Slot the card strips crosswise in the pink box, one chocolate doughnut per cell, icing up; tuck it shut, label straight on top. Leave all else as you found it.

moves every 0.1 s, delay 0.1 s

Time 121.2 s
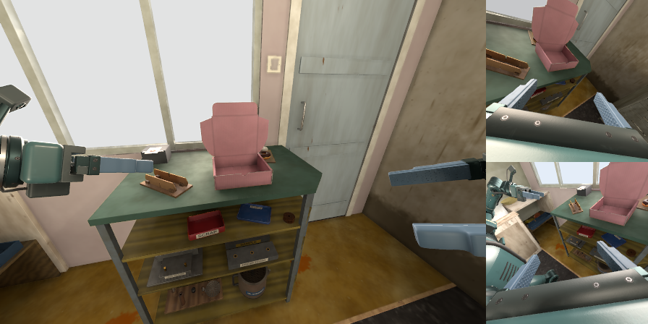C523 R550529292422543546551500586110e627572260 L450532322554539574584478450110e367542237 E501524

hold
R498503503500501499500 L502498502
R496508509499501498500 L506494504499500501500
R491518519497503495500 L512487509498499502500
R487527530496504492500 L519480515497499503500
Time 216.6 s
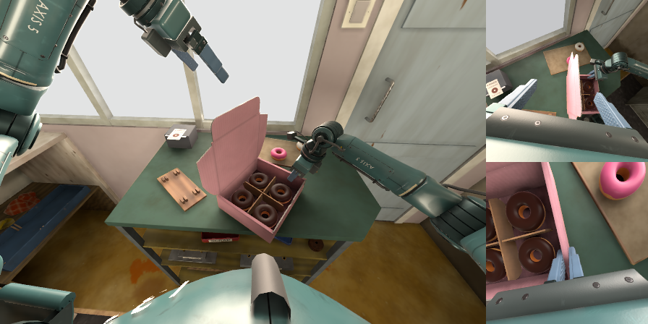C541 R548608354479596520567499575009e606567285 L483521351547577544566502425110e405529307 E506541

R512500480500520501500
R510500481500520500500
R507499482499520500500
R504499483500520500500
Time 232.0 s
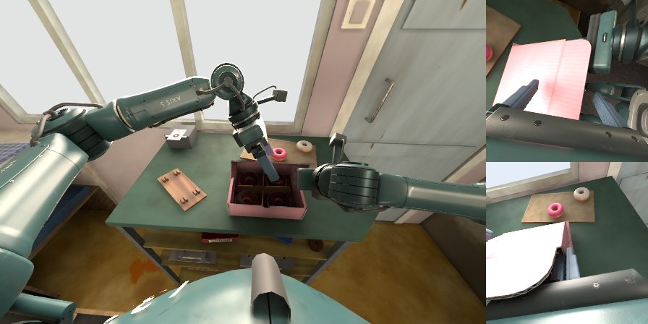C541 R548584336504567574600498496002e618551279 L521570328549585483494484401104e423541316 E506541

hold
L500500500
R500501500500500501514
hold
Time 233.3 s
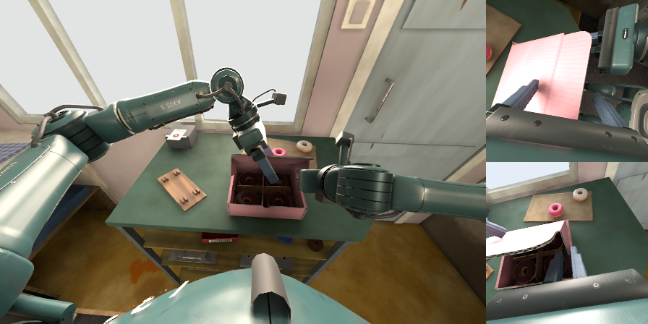C541 R548579329505567574600498495016e620549277 L521570328550585484494485401104e423541316 E506541

R537506503
R540510508
R535510511499499500500
R525508515498498500484
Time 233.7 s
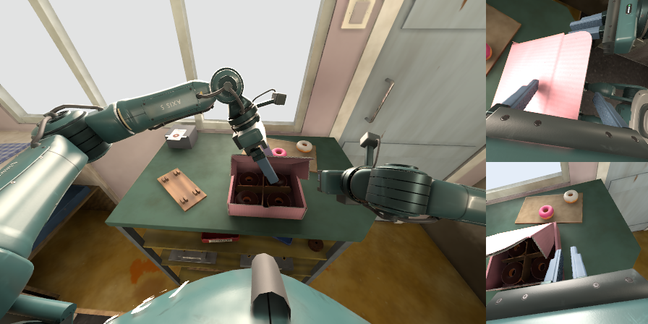C541 R561581330505567574600498495016e628548264 L520570328550585484494485401105e423541316 E506541

R509506525494495500500e501493501
R495505535491492499500 Le501496501
R483504544489488499500
R476506546488487498500
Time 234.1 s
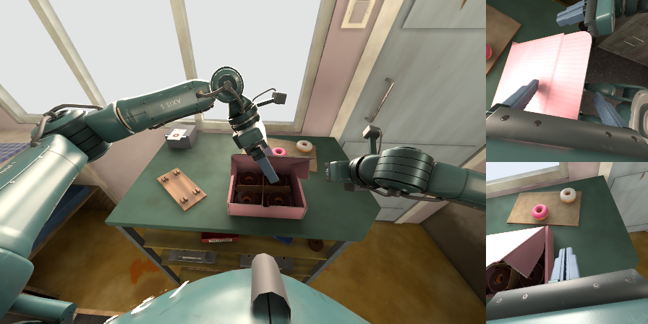C541 R565583343499573568600498504000e627545267 L521570328549585484494485401104e423540316 E506541

R471508546488487498500
R466509544488486498500 L500501499
R462512541488486497500 L499506496
R459514538489486497500 L499513492501501500500
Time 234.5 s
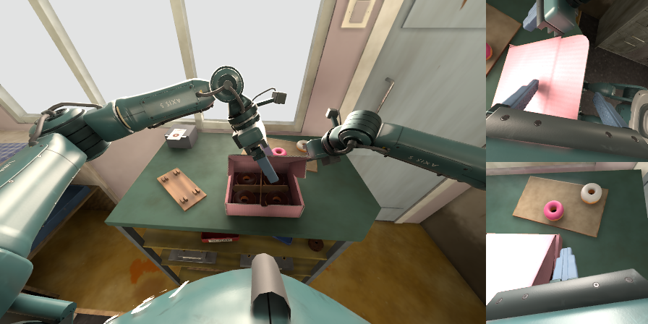C541 R553586361489584553597498524000e613545286 L520570328549586484495485401104e422540316 E506541

R457517535490487496500 L497523487503501500500
R458517532490487497500 L497530482505501500500
R460518528491487497500 L497536482506500500500
R465518524493488498500 L497537484508500500500
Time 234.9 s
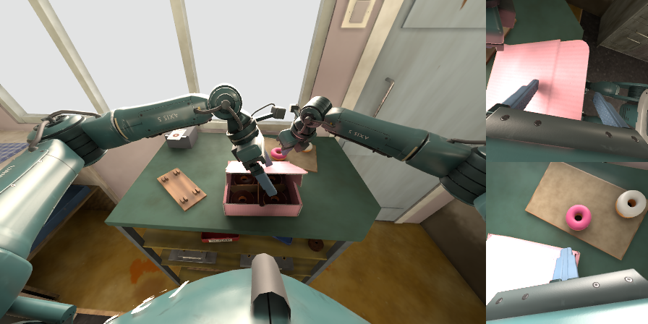C541 R538592374484591539591498540000e596546298 L520578323550586487493489401104e420544315 E506541

R476523514495491498500 L498538486508500500500
R488527505 L498537489508500499500e494511496
R496530498 L499535492507500500500e496512497
R499527495 L499530495506500500500e498513497
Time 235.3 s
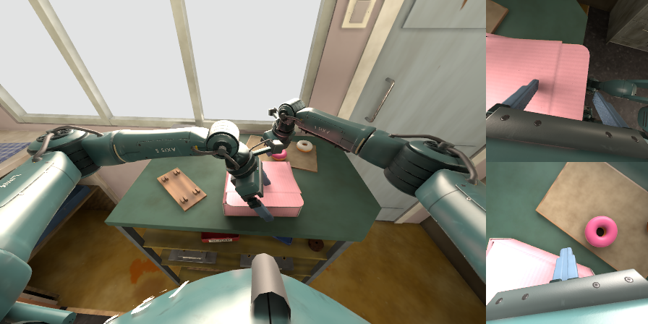C541 R528602381482594529586500552000e580551304 L519595317551586499493503400104e416550313 E506541

R500518491500500500500 L500521500504500500500e500510498
R500508489 L500513505502500500500
R500502492 L501506510
R499502495 L501503512
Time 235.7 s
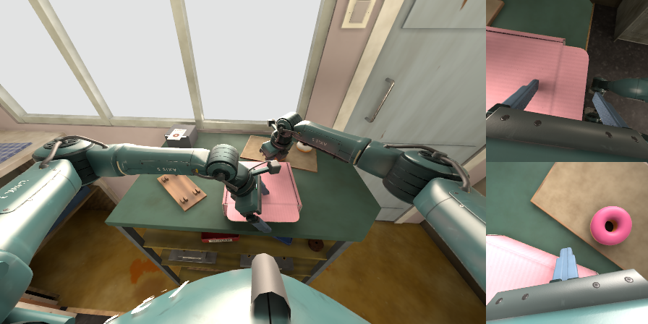C541 R528609378483594530586499551000e583553303 L519602317551586504493508401104e416553312 E506541

L501503514
L501503513
L500503509500499500500
L500503507
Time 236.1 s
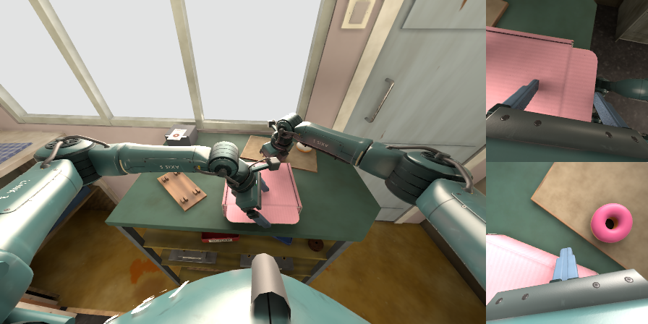C541 R528609378483594530586499551000e583553303 L520602320551586504493508401104e416553313 E506541

hold
hold
L500504507503499500500
L500505508506499500500
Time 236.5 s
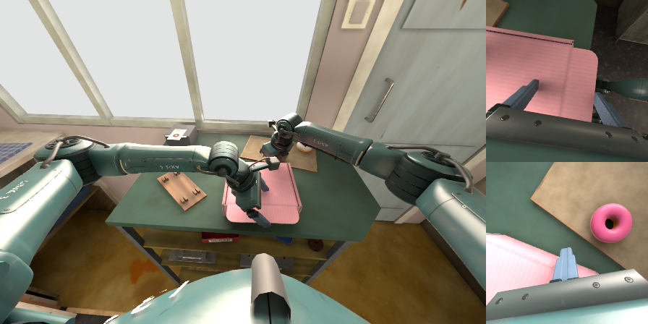C541 R528609378483594530586499551000e583553303 L520602320551586505493510401104e416554313 E506541

L500506509511499500500
L500507509516499500500
L500505510518499499500
L500501510518500499500
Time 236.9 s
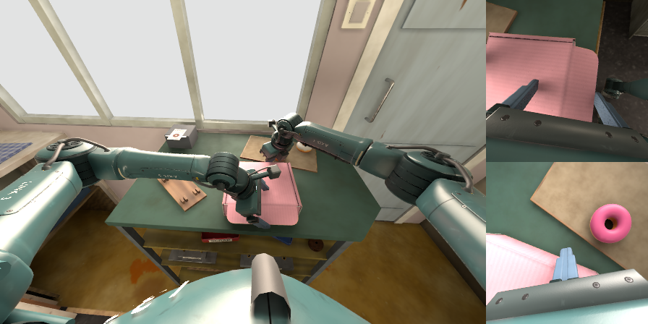C541 R528608378483594530586499551000e583553303 L519605321552583521493528404105e416555312 E506541

L501494511517500499500
L501489513515499499500
L501486517512499498500
L501483519509499499500e499491502
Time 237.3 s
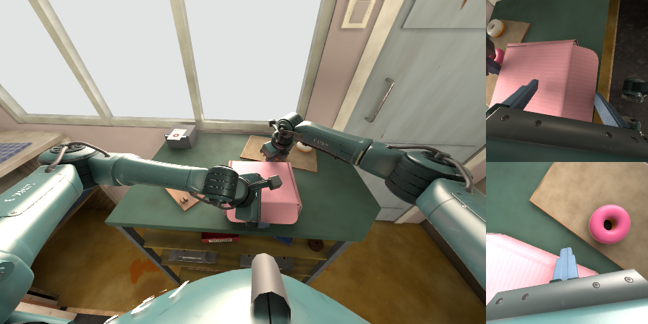C541 R528608378483594530586499551000e583553302 L520602323553578535493545411105e416556312 E506541

L501481519506499499500e500486503
L502481519e502486503
L502484521
L502487523
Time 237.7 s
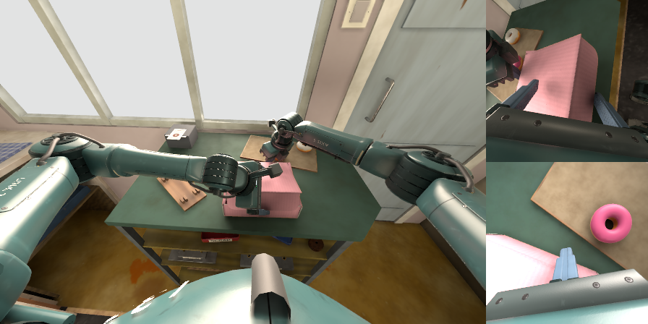C541 R528608378483594530586500552000e583553302 L520596329553576538494548413105e416551312 E506541

L502491525500500500500
L502495526498500500500
L502497524498500500500
L502497518497499500500
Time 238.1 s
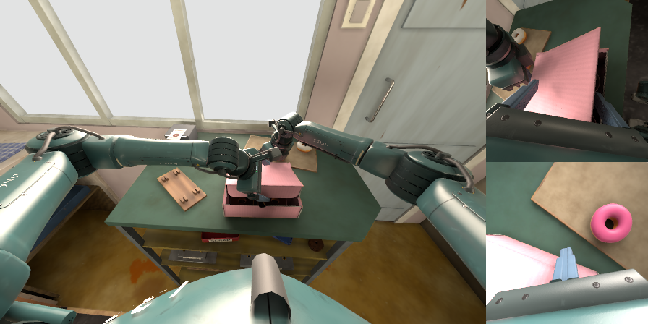C541 R528608378482594530586500552000e583553302 L520593338553577536494546411105e416548313 E506541

L501500505495499500500
L500503495492499500500
L500506487489500500500
L500506486487500500500
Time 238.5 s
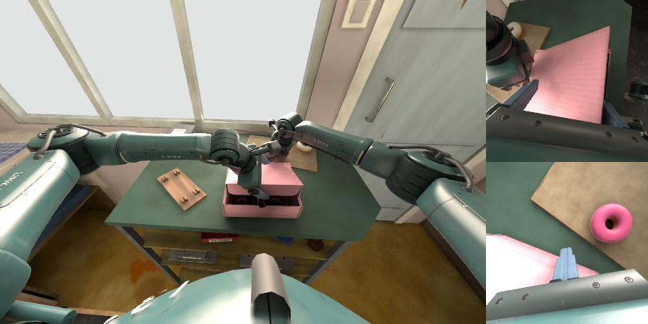C541 R528608378482594530586500552000e583553302 L520595337552581527494535406105e417548314 E506541

L500507491486500501500
L500508496485500501500
L500510497484500501497
L500513495483500501500
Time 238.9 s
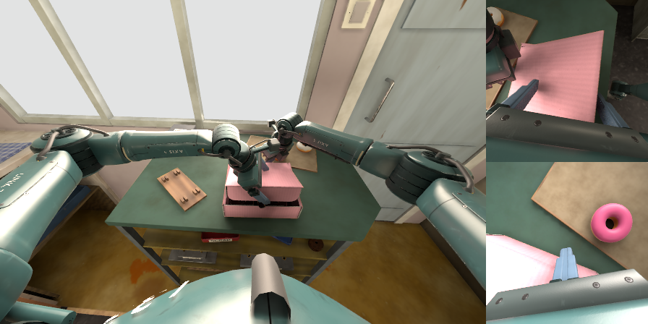C541 R528608378483594530586500552000e583553303 L520597335551585511493516402103e418549314 E506541

L500513494484500501500
L499513493485500502500
L499513494487500502500
L500513494489500501500
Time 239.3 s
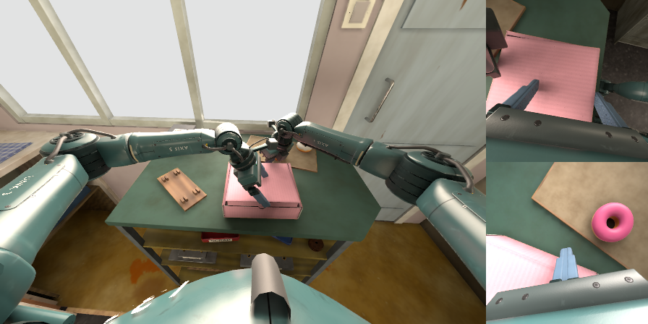C541 R527608377482594530586500552000e583553303 L520599333551586498494501400104e420552314 E506541

L500513495490500501500
hold
hold
hold
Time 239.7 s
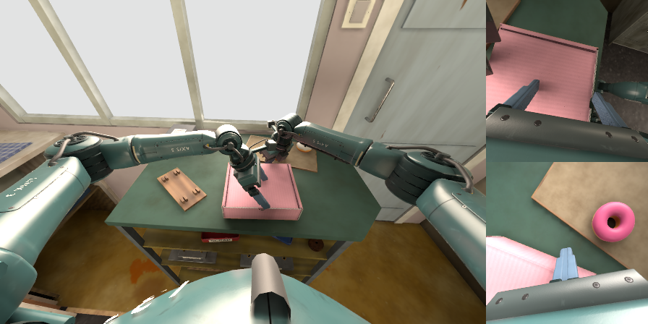C541 R527609377483594529586500552000e583553303 L520601332551586494494496400102e420553314 E506541

R500495501 L500497497
R500489501 L500488498497501501460
R500479500 L499476500497499500460
R500473500 L496470503498497498460e494485500
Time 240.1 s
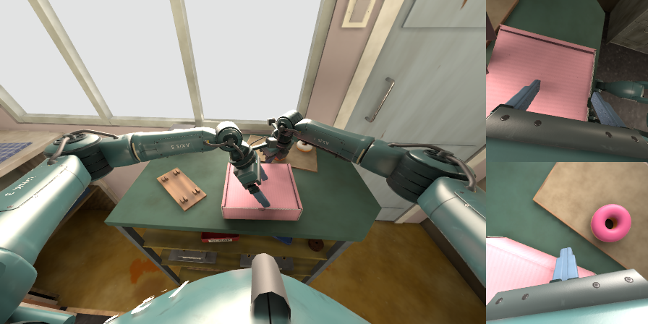C541 R527604377482594529586500552000e583551302 L520596332550586491494493400090e420551314 E506541

R500476500 L491478508498493496460
R500484500 L486490514497489493460
R500492500 L482498518496486491460
L479500520496484490464
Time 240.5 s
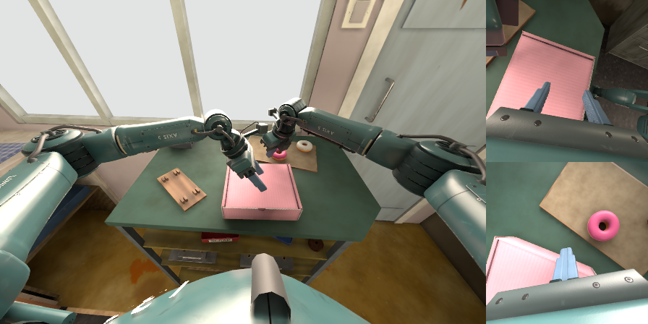C541 R527597377482594529586500552000e584548303 L516591336557582495505490401058e415549313 E506541

L478501520496483490500
L477501520496484490500
L477501521495484489500
L476501521495484489500
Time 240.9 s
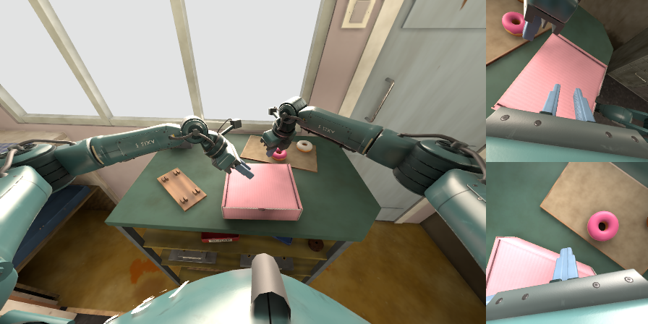C541 R527597377482594529586500552000e584548303 L506591344568573505526482405027e404553306 E506541

L475501522495484489500
L475501521494484490500
L475502522494485489500
L475502522494485489500
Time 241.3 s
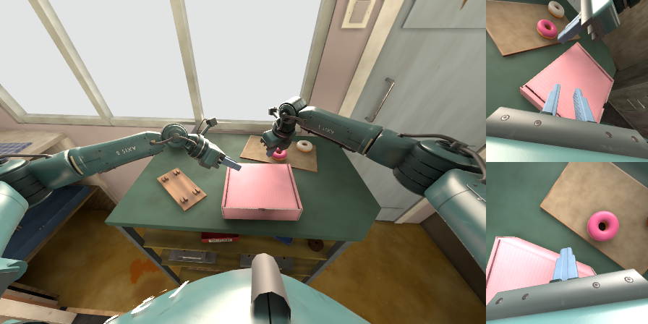C541 R527597377482594529586500552000e584548303 L495591354577561517544467417027e394557297 E506541

L473502522494485489500
L473501521494485489500
L472502521493485489500
L472502522493485488500
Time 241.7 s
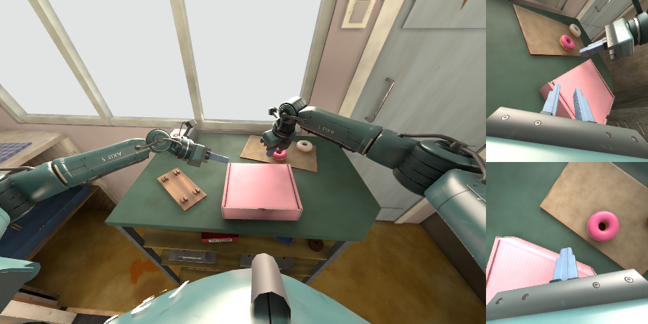C541 R527597377482594529586500552000e584548303 L485592362581551528554454429027e390559292 E506541

L471502522493486488500
L471502521494486488500
L471502521493486488500
L471503521493486488500
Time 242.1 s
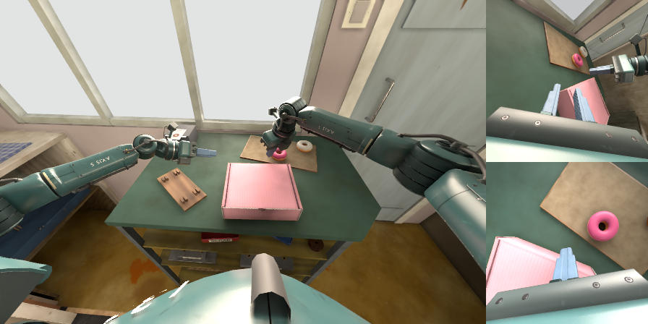C541 R527597377482594529586500552000e584548303 L473593371582540540557438446027e387562287 E506541

L470503521493486488500
L469503520493486488500
L469503520493486488500
L469504519494486487500
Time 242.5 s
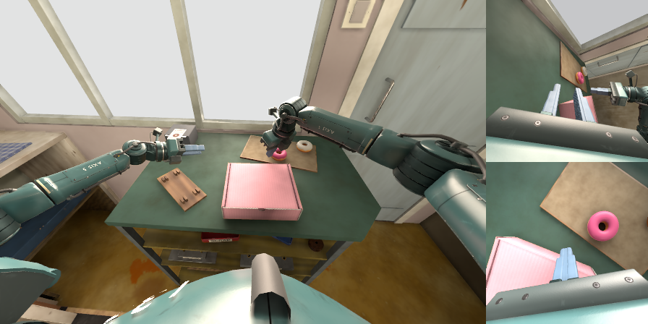C541 R527597377482594529586500552000e584548303 L458594381578530554553422467027e385567282 E506541

L469504519494487487500
L468504518494487487500
L468503518494487486500
L468505517494487486500
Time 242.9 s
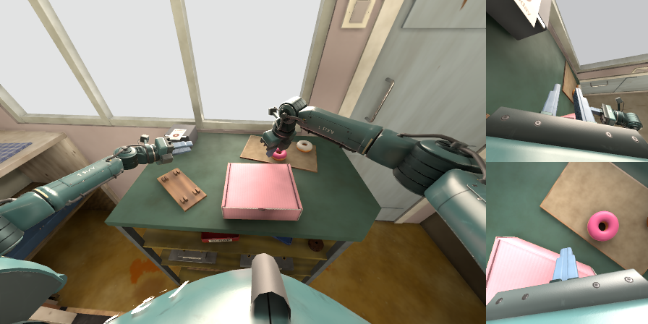C541 R527597377482594529586500552000e584548303 L445595388572521566541410484027e386571280 E506541

L468505517495487486500
L467505516495486486500
L467505514496486486500
L467504514496487486500
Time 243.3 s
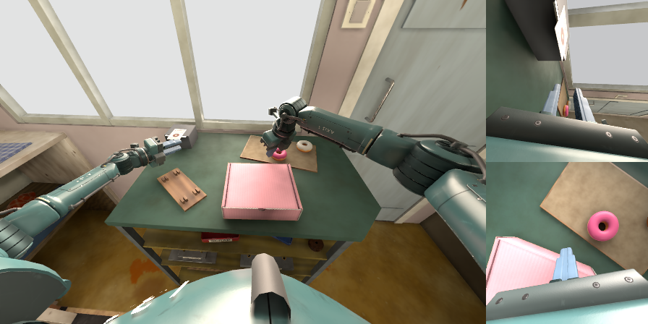C541 R527597377482594529586500552000e584548303 L433597394563513576526403495027e387575279 E506541

L468505513497488486500
L470505511497488486500
L477504508498490489500
L484502505499493493500
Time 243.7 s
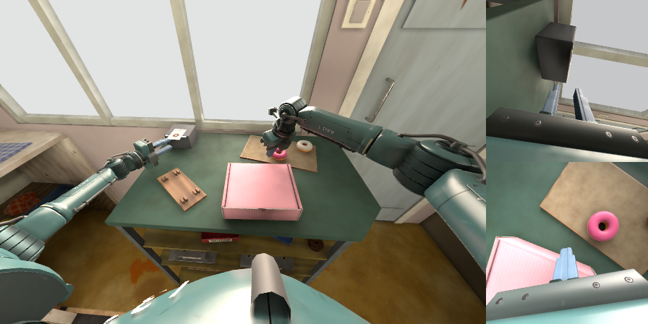C541 R527597377482594529586500552000e584548303 L420599399551505586506400503027e390580278 E506541

L493501503
hold
L500500500
L500500500500500500500
L500500501
L503500507
